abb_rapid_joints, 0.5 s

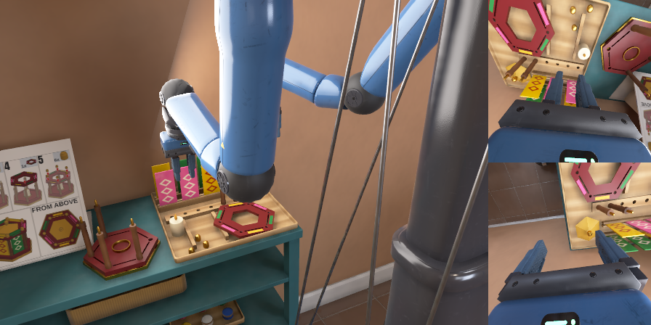R joints -22 26 78 0 -104 22, 554 -23 1004, 0 0 -100, 0 100 0, 94. L joints 5 2 107 1 -100 -7, 478 243 984, 17 -1 -99, 5 100 0, 28. Torso joints 832. Base. Camera -410 458 1450, 82 -36 -44, -42 -91 -5
T_ROB_R: MoveAbsJ [-22.1,26.3,77.6,0.0,-104.0,22.1], vmax, fine, tool0;
T_ROB_R: g_MoveTo 94.0;
T_ROB_L: MoveAbsJ [4.5,2.1,107.1,1.1,-99.6,-7.4], vmax, fine, tool0;
T_ROB_L: g_MoveTo 27.5;
Set_torso [831.6];
Set_base [0.0,0.0,0.0];

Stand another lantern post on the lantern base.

T_ROB_R: MoveAbsJ [-22.1,26.3,77.7,0.0,-104.0,22.1], vmax, fine, tool0;
T_ROB_L: MoveAbsJ [-9.6,9.8,94.2,-1.0,-94.3,6.3], vmax, fine, tool0;
Set_base [-0.1,0.1,0.0];
